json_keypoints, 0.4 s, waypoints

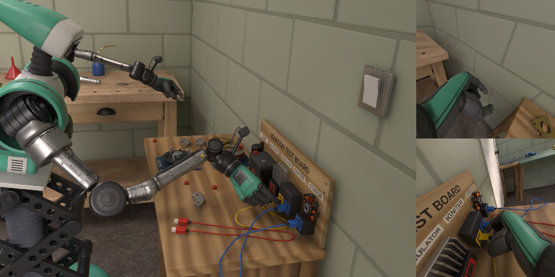R 718 -351 52, 79 -8 -60, -10 -100 0, 3, tips 11 35 123, 15 61 126, 7 45 63, -10 43 56, -22 42 51. L 557 410 142, 61 -36 -71, -50 -86 0, 15, tips 14 -26 124, 15 -68 125, 7 -43 74, -10 -41 66, -22 -39 60. Base. Camera 311 -1246 598, 21 91 -36, 98 -21 3
{"right": {"points": [622.8, -341.9, 124.0, 719.3, -339.9, 51.7, 717.0, -362.6, 51.7], "thumb": [10.8, 34.9, 122.9], "index": [15.4, 60.8, 125.7], "middle": [6.5, 44.7, 63.1], "ring": [-10.3, 43.0, 56.3], "little": [-21.9, 41.6, 51.3]}, "left": {"points": [484.0, 453.3, 227.1, 548.6, 395.2, 142.5, 566.1, 425.2, 142.4], "thumb": [14.5, -25.9, 123.9], "index": [15.3, -68.0, 125.2], "middle": [6.6, -43.3, 74.1], "ring": [-9.8, -40.6, 66.1], "little": [-21.6, -38.6, 59.8]}, "base": [0.0, 0.0, 0.000]}

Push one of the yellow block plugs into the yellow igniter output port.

{"right": {"points": [623.2, -341.6, 123.8, 719.8, -338.0, 51.5, 717.4, -363.3, 51.5], "thumb": [14.8, 26.7, 123.9], "index": [15.4, 65.9, 124.7], "middle": [6.5, 42.6, 71.4], "ring": [-10.3, 40.7, 64.6], "little": [-20.8, 39.4, 58.5]}, "left": {"points": [486.4, 452.6, 226.4, 550.7, 394.3, 141.7, 568.4, 424.7, 141.5], "thumb": [13.7, -25.8, 123.8], "index": [15.2, -67.7, 125.1], "middle": [6.5, -43.6, 73.7], "little": [-21.4, -38.6, 59.9]}, "base": [0.3, -0.1, 0.000]}
